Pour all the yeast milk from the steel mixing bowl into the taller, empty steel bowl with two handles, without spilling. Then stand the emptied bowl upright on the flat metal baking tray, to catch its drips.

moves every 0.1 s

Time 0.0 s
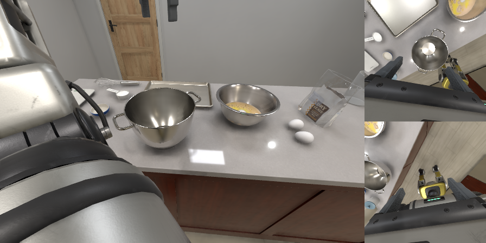C541 R538501269500600500564500423110e559467203 L481513362500600500564500423110e430484318

hold
L503502499501501500500
L507506498502503500500
L515513496503507499500
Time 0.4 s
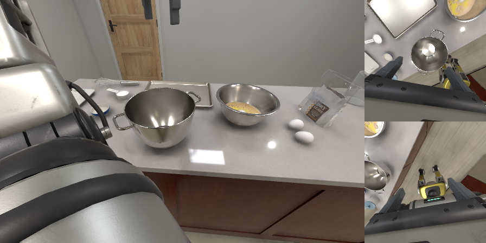C541 R538501269500600500564500423110e559467203 L483515362500600502561502421110e430484318

L524520494505510499500
L531525491507513499500
L537528488508515498500
L539529487508515498500
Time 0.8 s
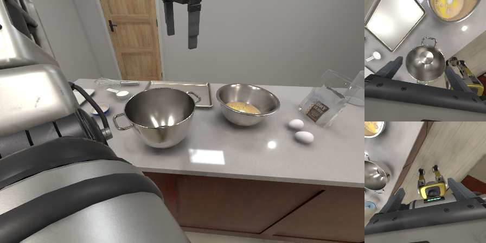C541 R538501269500600500564500423110e559467203 L497527357504599512544509411110e431485320

L540529486508515498493
L540529486508515498500
L540529486508515498489
L540529486508515498500e521499509
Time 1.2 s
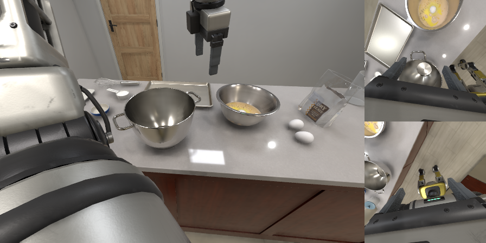C541 R538501269500600500564500423110e559467203 L514539351510597523524520405092e437484322

L540529486508515497490e523504514
L540529487508515497500e525507515
L539529488508515498489e527509516
L537529490508516498500e527513517
